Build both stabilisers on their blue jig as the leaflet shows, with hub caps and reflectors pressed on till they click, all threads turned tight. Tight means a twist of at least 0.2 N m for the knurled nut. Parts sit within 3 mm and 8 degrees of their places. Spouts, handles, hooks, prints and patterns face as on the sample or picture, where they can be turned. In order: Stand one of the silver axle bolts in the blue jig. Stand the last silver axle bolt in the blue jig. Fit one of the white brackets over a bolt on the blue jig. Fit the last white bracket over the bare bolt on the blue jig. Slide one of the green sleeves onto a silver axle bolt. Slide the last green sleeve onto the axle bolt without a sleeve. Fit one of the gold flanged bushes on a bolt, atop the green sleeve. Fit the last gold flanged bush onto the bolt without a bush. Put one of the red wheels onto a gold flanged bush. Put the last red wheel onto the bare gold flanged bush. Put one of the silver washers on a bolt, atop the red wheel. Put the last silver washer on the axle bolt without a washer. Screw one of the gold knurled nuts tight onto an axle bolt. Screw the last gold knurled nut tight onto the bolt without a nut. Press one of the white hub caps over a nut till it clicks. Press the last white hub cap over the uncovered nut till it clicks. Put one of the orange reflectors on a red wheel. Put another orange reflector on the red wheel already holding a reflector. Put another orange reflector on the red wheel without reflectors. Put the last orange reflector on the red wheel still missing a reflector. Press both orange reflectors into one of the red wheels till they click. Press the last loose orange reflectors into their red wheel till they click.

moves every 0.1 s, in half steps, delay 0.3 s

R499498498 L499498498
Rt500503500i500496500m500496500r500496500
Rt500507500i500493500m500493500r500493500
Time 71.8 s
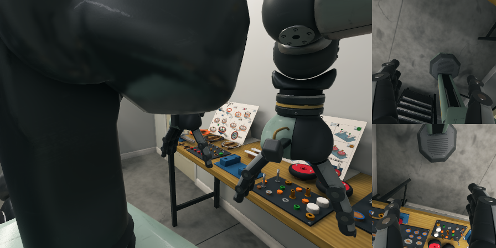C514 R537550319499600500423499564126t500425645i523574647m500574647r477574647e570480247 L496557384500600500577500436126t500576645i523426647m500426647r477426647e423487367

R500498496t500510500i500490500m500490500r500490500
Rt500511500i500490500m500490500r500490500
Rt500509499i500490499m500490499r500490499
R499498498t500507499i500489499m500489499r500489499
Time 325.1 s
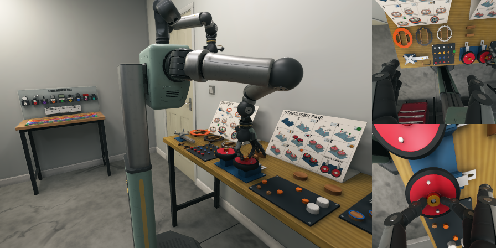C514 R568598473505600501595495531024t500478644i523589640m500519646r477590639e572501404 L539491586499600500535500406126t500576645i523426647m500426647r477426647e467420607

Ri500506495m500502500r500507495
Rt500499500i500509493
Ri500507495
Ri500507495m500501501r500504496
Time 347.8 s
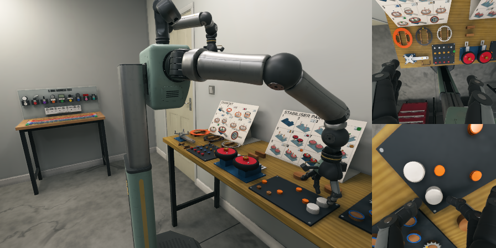C514 R622614410500600503501497600046t500468645i523603629m500531646r477602629e563499391 L539490586499600500535500406126t500576645i523426647m500426647r477426647e467420607

Rt500500501m500499500
Rt500507498i500498501m500488497r500499501
Rt500515495i500495504m500476491r500496504
R498498500t500521492i500494505m500469487r500493506
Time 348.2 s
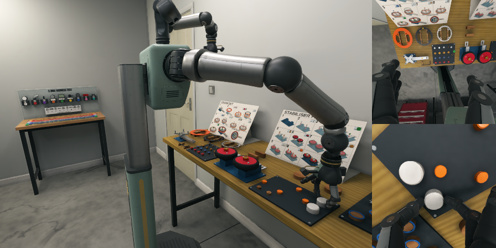C514 R623617410500600503501497600036t500473645i523603629m500526646r477602629e564501392 L539491586499600500535500406126t500576645i523426647m500426647r477426647e467420607

R498496500i500494505r500493506
R498492500t500521492i500494505m500469487r500493505
R498476500i500494505r500493505
R495460505500498500500t500520493i500493505
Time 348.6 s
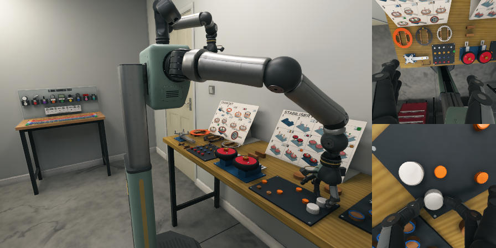C514 R622617410500600503501497600033t500474644i523599632m500524646r477599632e564501392 L539490586499600500535500406126t500576645i523426647m500426647r477426647e467420607

R483444521500494500500i500493504r500493504
R469438539500490500500i500496502r500494504
R450448562498484500500i500496502r500494503
R436466578498478500500i500494503r500495503e495480493
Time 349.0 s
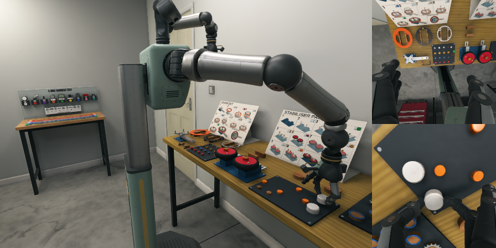C514 R623614410500600503501497600032t500474644i523593637m500524646r477592638e563499390 L539490586499600500535500406126t500576645i523426647m500426647r477426647e467420607

R431474585500476500500
R433476584500476502500i500494503r500496502
R431476585500476502500i500495502r500498501
R433476582500476500500
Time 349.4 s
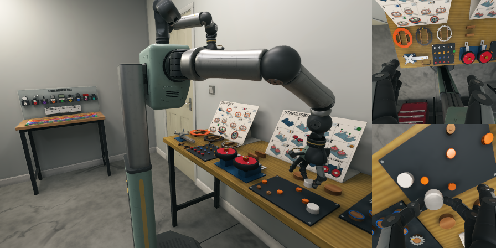C514 R613603423500600502488498599032t500474644i523586641m500524646r477584642e559494386 L539490586499600500535500406126t500576645i523426647m500426647r477426647e467420607

R433476582502478500500i500497501r500499500
R433476582500478502500
R433476584500476502500e534488538
R433476584500476500500r500497501
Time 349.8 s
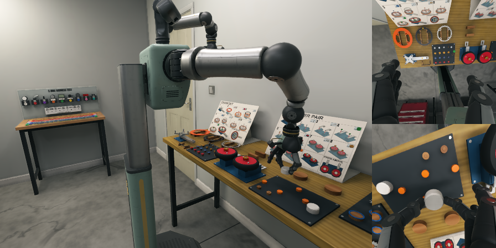C514 R601598439499600502473498596032t500474644i523579644m500524646r477581644e560493387 L539491586499600500535500406126t500576645i523426647m500426647r477426647e467420607

R433474582500476500500
R431474585500476502500
R433476582500476502500
R435478582500478500500e544486579
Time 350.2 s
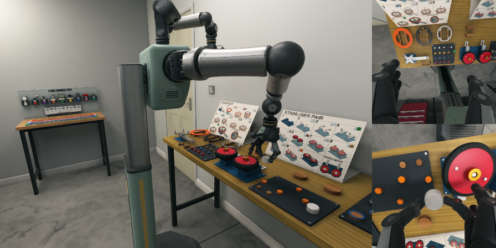C514 R585593460499600502454498589032t500474644i523578645m500524646r477579644e566491394 L539491586499600500535500406126t500576645i523426647m500426647r477426647e467420607

R433478580500478500500e542468595
R433476582500476500500e538468600
R433476584500476502500e531474607
R435480580500478502500e522468612
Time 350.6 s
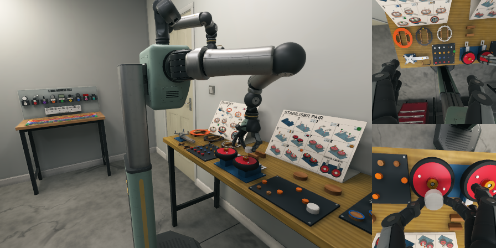C514 R572588476498600502441497581032t500474644i523578645m500524646r477577645e575489409 L539491586499600500535500406126t500576645i523426647m500426647r477426647e467420607

R441502571500480500500e516482609
R451528555500482500500e510512587
R472538532
R489536508
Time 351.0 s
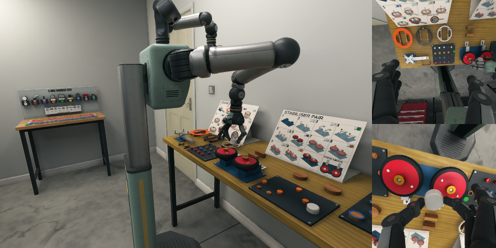C514 R557583497497600502426497568032t500474644i523578645m500524646r477577645e582482433 L539491586499600500535500406126t500576645i523426647m500426647r477426647e467420607

R497522496502500502500
R499510496
hold
hold
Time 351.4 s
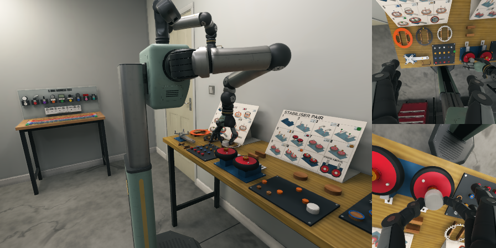C514 R550589505497600501421497561032t500474644i523578645m500524646r477577645e583486446 L539491587500600500535500406126t500576645i523426647m500426647r477426647e467420607

hold
hold
hold
hold
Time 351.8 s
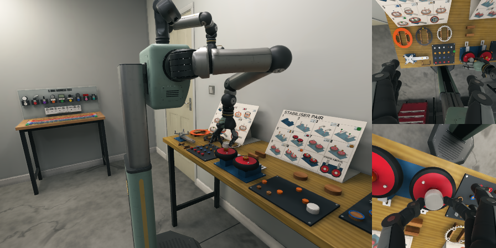C514 R550592505497600502421496561032t500474644i523578645m500524646r477577645e583487445 L539491586499600500535500406126t500576645i523426647m500426647r477426647e467420607

R499500496
R499500496
hold
hold
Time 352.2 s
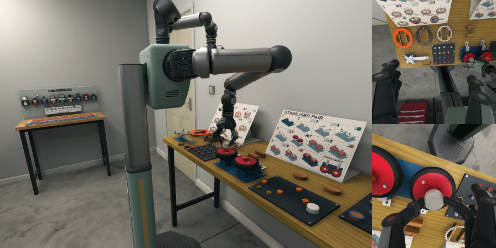C514 R550592505497600502421496561032t500474644i523578645m500524646r477577645e583487445 L539491586499600500535500406126t500576645i523426647m500426647r477426647e467420607

R500514498
R500528498502500500500
R500528498
R498520498
R498510498
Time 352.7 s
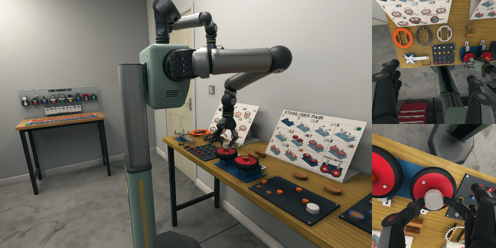C514 R550592505497600502421496561032t500474644i523578645m500524646r477577645e583488445 L539491586499600500535500406126t500576645i523426647m500426647r477426647e467420607

hold
hold
hold
R498506498t500524491i500501500m500464483r500501500
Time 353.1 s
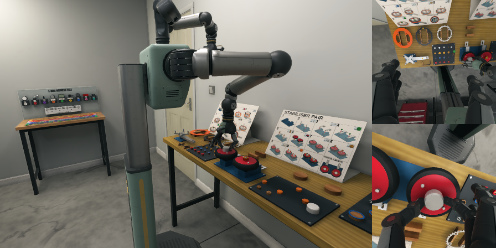C514 R551598504497600503421496561032t500474644i523578645m500524646r477577645e583492445 L539491586499600500535500406126t500576645i523426647m500426647r477426647e467420607

R498514500t500533484m500452471
R498520498t500534483m500451470
R498524498t500534483
R498526498i500499500r500499500
R498530498
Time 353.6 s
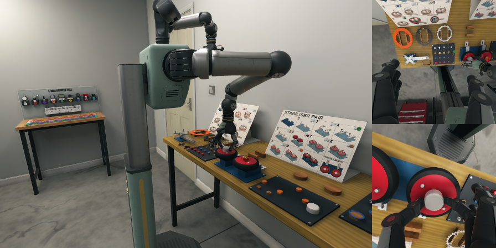C514 R551598505497600503421496561031t500475644i523578645m500524645r477578645e583492445 L539490586500600500535500406126t500576645i523426647m500426647r477426647e467420607

hold
hold
R498514498
R498502498
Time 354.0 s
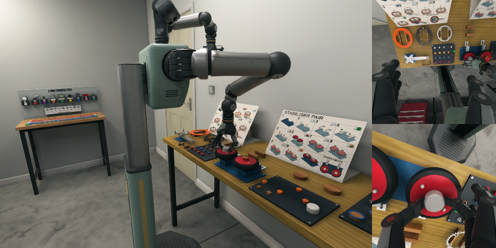C514 R551599504497600503421496561030t500476642i523578645m500524645r477578645e583493445 L538491586500600500535500406126t500576645i523426647m500426647r477426647e467420607

R498498498
R498494498e501488504
R498494498e500492502
R498494498e500496500
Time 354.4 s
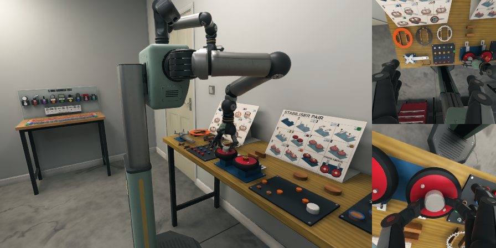C514 R551599504497600503421496561030t500476642i523578645m500524645r477577645e583493445 L539491586499600500535500406126t500576645i523426647m500426647r477426647e467420607

hold
hold
hold
R498504498
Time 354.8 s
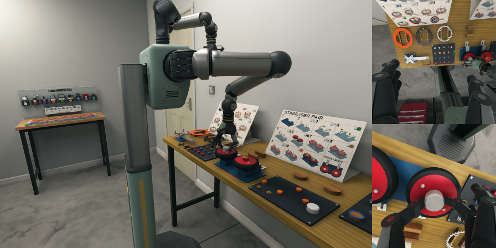C514 R551599505497600503421496561031t500476643i523578645m500524645r477577645e583492445 L539491587499600500535500406126t500576645i523426647m500426647r477426647e467420607

R498512498
R498518498
R498526498
R498530498500500500500
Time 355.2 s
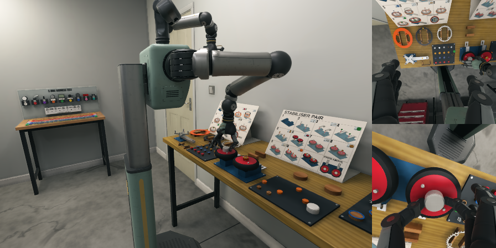C514 R551599505497600503421496561030t500476643i523578645m500524645r477577645e583492445 L539490586499600500535500406126t500576645i523426647m500426647r477426647e467420607

R498532498
R498534498
hold
hold
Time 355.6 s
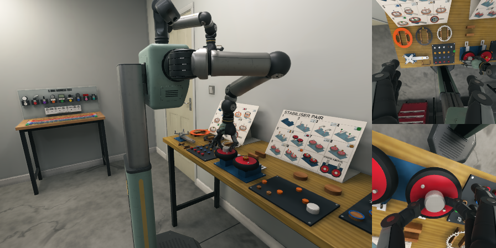C514 R551599504498600503421496561030t500476642i523578645m500524645r477577645e583493445 L538490586500600500535500406126t500576645i523426647m500426647r477426647e467420607

R496516499
R496502499
R498496498
R496494499
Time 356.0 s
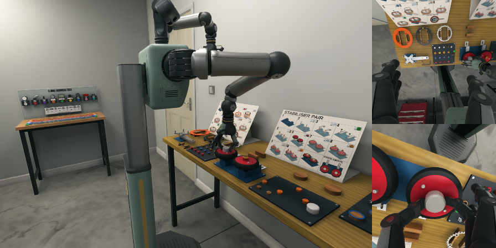C514 R551600504498600503421497561030t500477642i523578645m500525645r477577645e583493445 L538491586500600500535500406126t500576645i523426647m500426647r477426647e467420607

R496494499
hold
hold
hold
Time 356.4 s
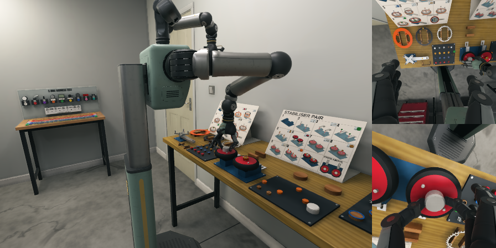C514 R551599505497600503421496561030t500476642i523578645m500525645r477577645e583493445 L539491587499600500535500406126t500576645i523426647m500426647r477426647e467420607

R498496498500486500500
R498496498500472500500
R498498500500468500500
R498498500500468500500e501488508
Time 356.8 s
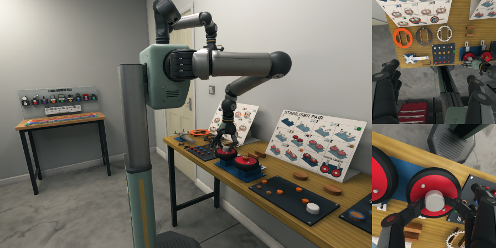C514 R551599504497600503420496560030t500476642i523578645m500524645r477577645e583492445 L539490586500600500535500406126t500576645i523426647m500426647r477426647e467420607

R498498498500468500500
R498498498500470498500
R498500498500470498500
R498500498500468500500
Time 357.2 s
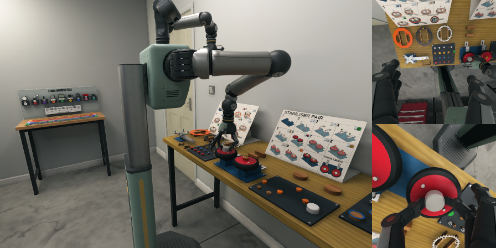C514 R551599505496600502408496539030t500476642i523578645m500524645r477577645e584491446 L539490586499600500535500406126t500576645i523426647m500426647r477426647e467420607

R498500498500468500500
R498500498500472500500t500525490m500460480
R498500498500482500500t500509498m500485496
Rt500499500m500500501
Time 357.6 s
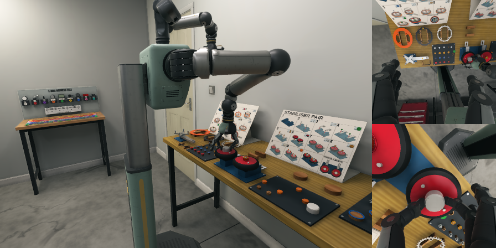C514 R551599505496600501401496516030t500476642i523578645m500524645r477577645e583490447 L539491586499600500535500406126t500576645i523426647m500426647r477426647e467420607

hold
Rm500500499
Rt500500499m500500499
Rt500498500i500502499m500503499r500502499
Rt500496500m500504500
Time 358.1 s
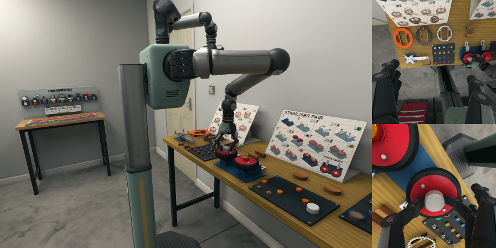C514 R550599505496600501400496505034t500474643i523578645m500526646r477577645e583489448 L539491586500600500535500406126t500576645i523426647m500426647r477426647e467420607

Rt500496500m500504500
Ri500502499m500502500r500502499
Rt500497501i500512494r500511494
Rt500497502i500516491m500501501r500517490
Rr500516490
Ri500512492r500513491
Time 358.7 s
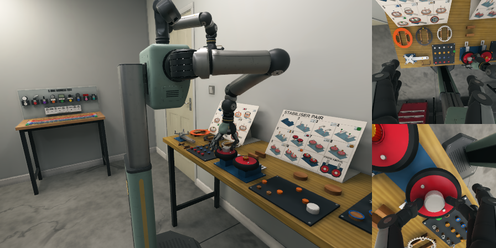C514 R550599505496600501400496505043t500470643i523579644m500530646r477579644e583490448 L539491586499600500535500406126t500576645i523426647m500426647r477426647e467420607

Rt500498501i500508494
R500496498
R500482498
R499464496
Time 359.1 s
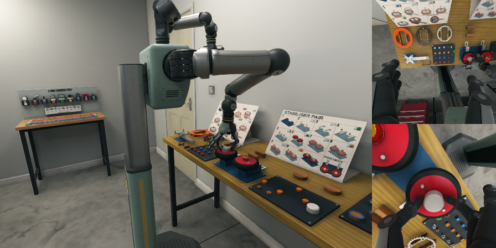C514 R550599505496600501400496506046t500468644i523595635m500532647r477596634e583490448 L539491586500600500535500406126t500576645i523426647m500426647r477426647e467420607

R504444487i500501499r500502499e497458480
R512436474i500502498e496448458
R527464446r500501499e492472430
R541498421500498500500r500501499e489492407
